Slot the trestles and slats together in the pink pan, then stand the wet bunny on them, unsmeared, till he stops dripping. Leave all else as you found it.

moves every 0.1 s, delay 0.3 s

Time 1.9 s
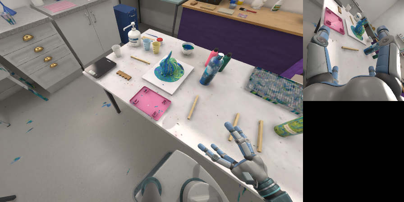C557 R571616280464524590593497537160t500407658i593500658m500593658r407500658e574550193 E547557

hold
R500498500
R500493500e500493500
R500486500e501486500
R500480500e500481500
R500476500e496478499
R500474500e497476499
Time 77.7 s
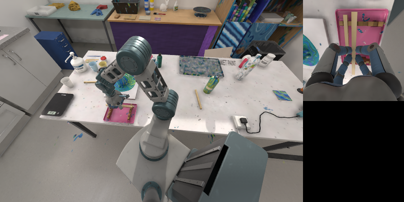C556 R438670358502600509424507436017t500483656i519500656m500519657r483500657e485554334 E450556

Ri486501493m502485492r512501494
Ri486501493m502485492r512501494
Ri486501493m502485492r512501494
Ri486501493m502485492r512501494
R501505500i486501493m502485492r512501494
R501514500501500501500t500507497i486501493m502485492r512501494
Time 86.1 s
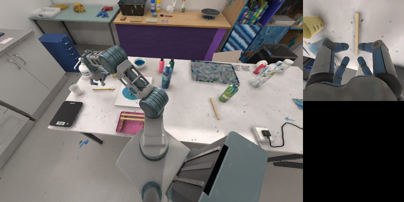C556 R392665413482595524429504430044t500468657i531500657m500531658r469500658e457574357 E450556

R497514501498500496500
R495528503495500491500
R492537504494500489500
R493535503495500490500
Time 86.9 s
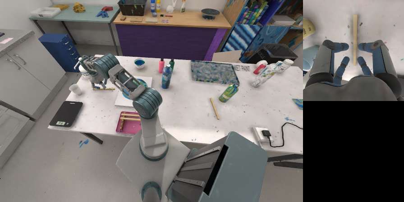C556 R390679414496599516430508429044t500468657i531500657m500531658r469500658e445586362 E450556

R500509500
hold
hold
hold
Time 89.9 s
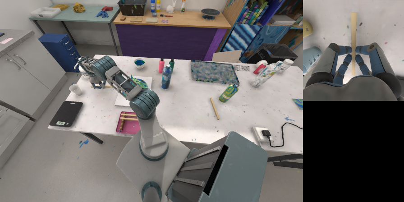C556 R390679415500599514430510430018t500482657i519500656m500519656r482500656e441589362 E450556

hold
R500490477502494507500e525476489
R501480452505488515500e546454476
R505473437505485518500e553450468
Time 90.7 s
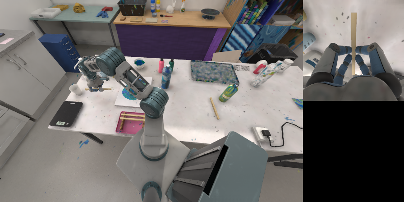C556 R389669396478596519441502419018t500482657i519500656m500519656r482500656e455574354 E450556

R499476437499486499500
R499475437499486498500
R500475437499486498500
R499475438499486498500
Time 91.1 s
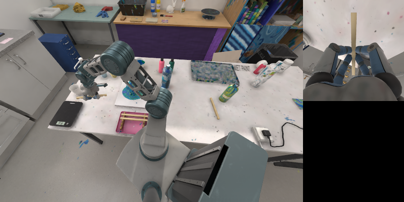C556 R389659369467593514458499409018t500482657i519500656m500519656r482500656e468561341 E450556

R499476438499486498500
R499476438499485498500
R500475438499486498500
R500475438498486497500
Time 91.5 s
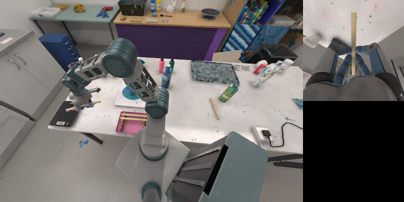C556 R389648343467594507477499403018t500482657i519500656m500519656r482500656e474554331 E450556

R499476438498486497500
R499476438498486497500
R499476439499486498500
R500479446499487499500
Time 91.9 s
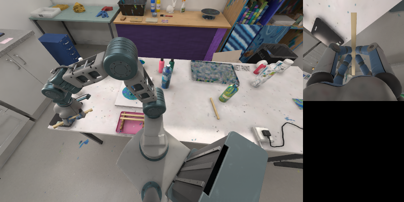C556 R389638317469595498498498400018t500482657i519500656m500519656r482500656e476550324 E450556

R500482456499490501500
R500488470499493501500
R500492481500496501500
R500497491t500508496m501487494
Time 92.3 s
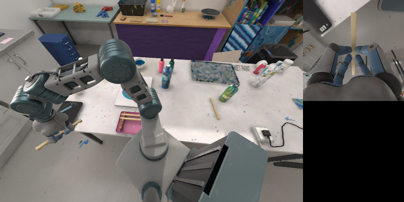C556 R389629293472596492517496401018t500482657i519500656m500519656r482500656e474549319 E450556

R500499497
R500500500499499500500i487501494m501487494
Ri487501494m501486494
R500500500500500500500i487501494m501486494r512501494
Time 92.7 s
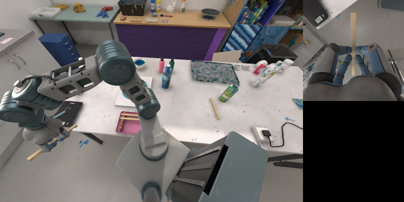C556 R389626285471595490521497402017t500482656i519500656m500519656r482500656e473549317 E450556

Ri486501493m501486493
R500500500i486501493m501486493r512501494
Ri486501493m501486493r513501494 B498500497
Ri486501493m501486493r513501494 B490500489
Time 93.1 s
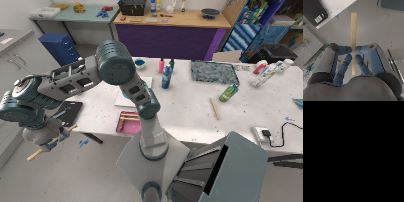C556 R389626285471595490522496403017t500482656i519500656m500519657r482500656e473549317 E450556

Ri486501493m501486493r512501494 B478500476
Ri486501494m501486493r513501494 B466501462
R502498500i487501494m502486493r513501494 B456502451
R501499501i487501494m502486493r513501494 B448503443
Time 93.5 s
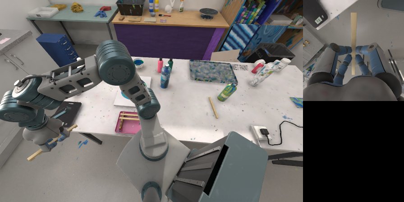C556 R389626285471595490522496403017t500482656i519500656m500519657r482500657e473549317 E450556

Ri486501493m502486493r513501494 B442503437
Ri486501493m502486493r513501494 B438504433
R500500500i486501493m502486493r513501494 B436504432
Ri486501493m502486493r513501494 B437504434
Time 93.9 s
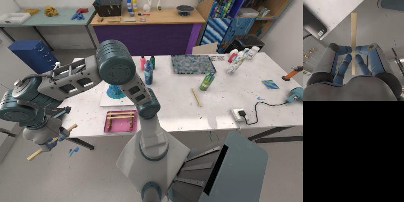C556 R389626285471595490522496403017t500482656i519500657m500519657r482500657e470549318 E450556

Ri486501493m502486493r513501493 B441504438
Ri486501493m502486493r513501493 B447503443
Ri486501493m502486493r513501494 B454503453
Ri486501493m502486493r512501494 B464502464
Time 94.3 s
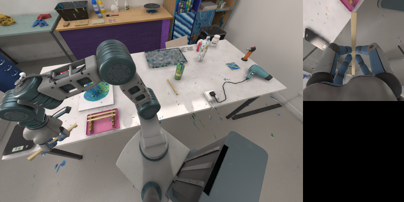C556 R389626286471595490522496403017t500482656i519500657m500519657r482500657e469549319 E450556

R499500499i486501493m502486493r512501494 B475501476
Ri486501493m502486493r512501494 B488501489
Ri486501493m502486493r512501494 B500501493
Rt500507497i486501493m502486493r512501494 B512500486
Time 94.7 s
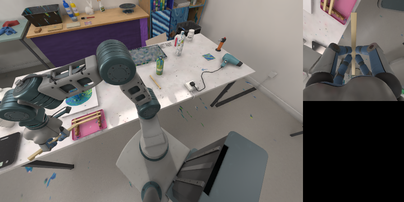C556 R388626286471595490522496403017t500482656i519500657m500519657r482500657e472549318 E450556

Ri486501493m502486493r512501494 B524500470
Ri486501493m502486493r512501494 B535499455
Ri486501493m502486493r512501494 B544498443
R500500502i486501493m502486493r512501494 B552497434
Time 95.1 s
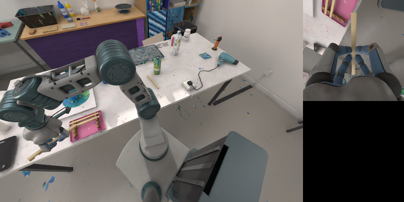C555 R388626285471595490522497403017t500482656i519500657m500519657r482500657e473549317 E450556

R500500502i486501493m502486493r512501494 B557496429
Ri486501493m502486493r512501494 B561496426
Ri486501493m502486493r512501494 B562496425
Ri486501493m502486493r512501494 B561496426
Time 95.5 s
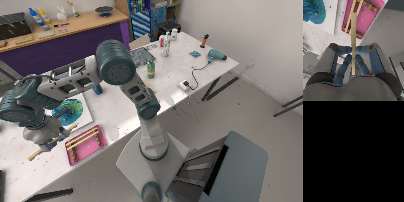C556 R389626286471595490522497403017t500482657i519500657m500519657r482500657e475549315 E450556

Ri486501493m502486493r512501494 B557496430
Ri486501493m502486493r512501494 B551496438
Ri486501493m502486493r512501494 B544497448
Ri486501493m502486493r512501494 B535498461
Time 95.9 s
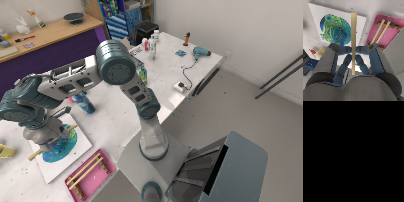C556 R389626286471595490522496403017t500482657i519500657m500519657r482500657e475549314 E450556

Ri486501493m502486493r512501494 B524499475
R501499498i486501493m502486493r512501494 B512499487
R501499497i486501493m502486493r512501494
Ri486501493m502486493r512501494
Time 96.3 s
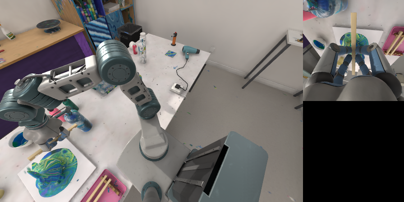C556 R389626285471595490522496403017t500482657i519500657m500519657r482500657e474549316 E450556

Ri486501493m502486493r512501494
Ri486501493m502486493r512501494
Ri486501493m502486493r512501494
Ri486501493m502486493r512501494
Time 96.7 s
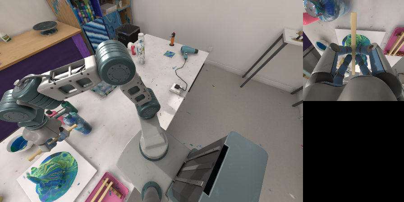C556 R388626285471595490522496403017t500482657i519500657m500519657r482500657e473549318 E450556

Ri486501493m502486493r512501494
Ri486501493m502486493r512501494
Ri486501493m502486493r512501494
Ri486501493m502485492r512501494
Ri486501493m502485492r512501494 B500500500 E502500
Ri486501493m502485492r512501494 E518500
Ri486501493m502486493r512501494 E546500
Ri486501493m502486493r512501494 E580500
Ri486501493m502486493r512501494 E611500
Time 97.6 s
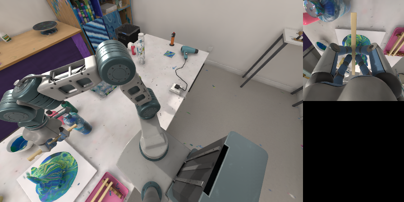C556 R389626285471595490522496402017t500482657i519500657m500519657r482500657e473549317 E450556

Ri486501493m502486493r512501494 E633500
Ri486501493m502486493r512501494 E643500
Ri486501493m502486493r512501494 E640500
Ri486501493m502486493r512501494 E625500
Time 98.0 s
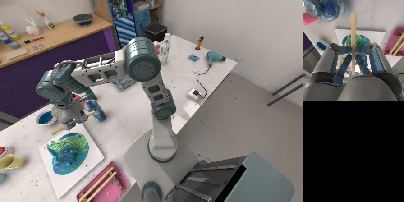C556 R408626314469595498493496400017t500482657i519500657m500519657r482500657e498549321 E467556

Ri486501493m502486493r512501494 E599500
Ri486501493m502486493r512501494 E564500
Ri486501493m502486493r512501494
Ri485501493m503486493r512501494
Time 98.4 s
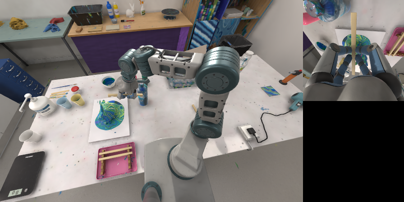C556 R469626351474595516438496422017t500482657i519500657m500519657r482500657e547549306 E501556

Ri485501492m503486492r512501494
Ri486501492m503485492r512501494
Ri486501493m503485493r512501494
Ri486501493m503486493r512501494
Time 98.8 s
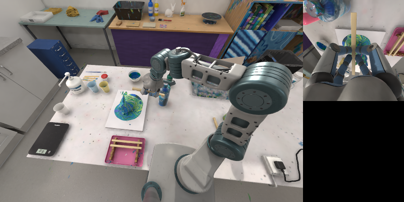C556 R496626355478595521422496437017t500482657i519500657m500519657r482500657e562549293 E514556

R500500499i486501493m503486493r512501494
R488502485499500500500i486501493m503485492r512501494
R470504465498500499500i486501493m503485492r512501494
R459505451496499500500i486501493m503485492r512501494
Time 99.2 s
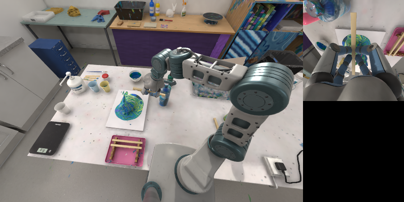C556 R496626355478595522422496437017t500482657i519500656m500519657r482500657e562549293 E514556

R457505447495499502500i486501493m503486493r512501494
R462506446494499504500i486501493m503486493r512501494
R464506444493498504500i486501493m503486493r512501494
R467506442493498503500i486501493m503486493r512501494
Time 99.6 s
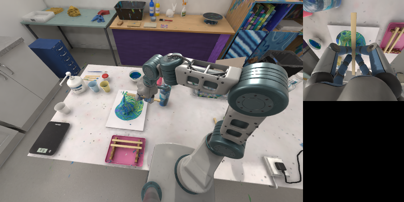C556 R486627343478596519422495437017t500482657i519500656m500518657r482500657e559548292 E514556

R471506440494499502500i486501493m503486493r512501494
R476507438494499501500i486501493m503486493r512501494
R479508437494498500500i486501493m503486493r512501494
R482516440495499498500i486501493m503486493r512501494
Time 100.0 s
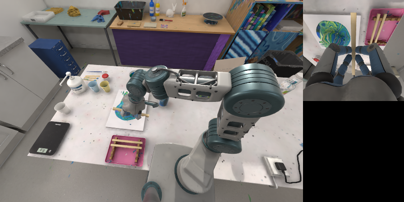C556 R470630319474596510424485437017t500482657i519500656m500518657r482500657e553548291 E514556

R484528445497499496500i486501493m503486493r512501494e468502499
R487542459500500492500i486501493m503486493r512501494e456505499
R491555477504500487500i486501493m503486493r512501494
R496558490505500485500i486501493m503486493r512501494
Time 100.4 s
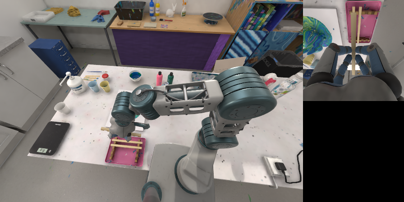C556 R460634293474596502425481437017t500482657i519500656m500518657r482500657e546549289 E514556

R498554496505500486500i486501493m503486493r512501494
R499543499504500489500i486501493m503486493r512501494
R500531500502500494500i486501493m503485493r512501494
R501519501i486501493m503485493r512501494
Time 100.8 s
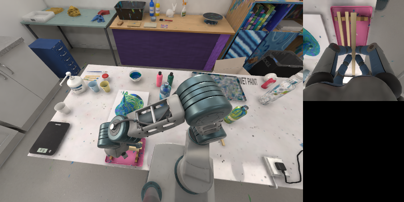C556 R457655281490599506423496437017t500482657i519500656m500518657r482500657e525554287 E514556

R501510500500500500500i486501493m503485492r512501494
R500504500i486501493m503485492r512501494
R499502500i486501493m503485492r512501494
Ri486501493m503486492r512501494
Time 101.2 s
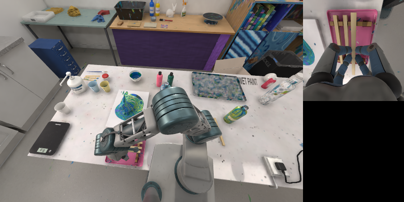C556 R457670281501600509423507437017t500482657i519500656m500518657r482500657e512560285 E514556

Ri486501493m503486492r512501494
Ri486501493m503486492r512501494
Ri486501493m503486493r512501494
Ri486501493m503486493r512501494
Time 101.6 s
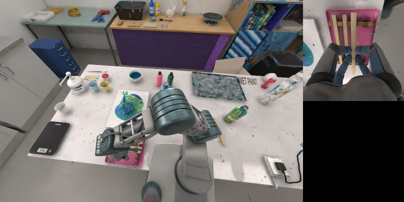C556 R457671281501600510423507437017t500482657i518500656m500518657r482500657e511561284 E514556

R501503500i486501493m503486493r512501494
R501511500i486501493m503486493r512501494
R501518499500500501500i486501493m503486493r512501494
R500518500i486501493m503486493r512501494
R501513500i486501493m503486493r512501494
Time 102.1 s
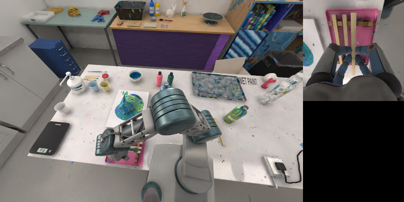C556 R457671281501600510423507437017t500482657i518500656m500518656r482500657e511561284 E514556

R501510500i486501493m503486493r512501494
R500508500i486501493m503486493r512501494
R500508500i486501493m503486493r512501494
R500507500i486501493m503486493r512501494
